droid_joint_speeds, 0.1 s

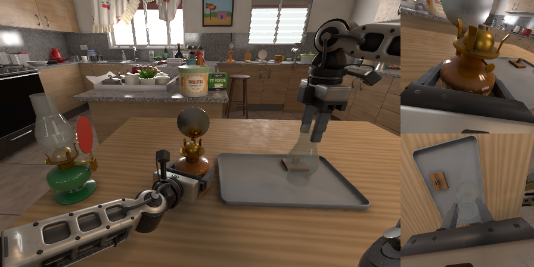R joints 34 118 -25 98 -66 99 -55, 273 -528 984, 0 0 -100, -78 63 0, 42. L joints 82 -14 -108 68 -20 -22 -67, 479 -320 855, 47 -87 -17, -88 -47 -1, 99. Torso joints 271. Base. Head -38 25. Camera 112 -57 1177, 71 -56 -42, -62 -79 0

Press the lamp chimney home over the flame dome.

[-1.14, 0.37, 1.11, -0.28, 0.53, -0.01, 0.20, 0.75, 0.01, 0.00, 0.00, 0.01, 0.01, 0.00, 0.00, 0.18, -0.003, 0.000, 0.000, 0.00, 0.00, 0.00]
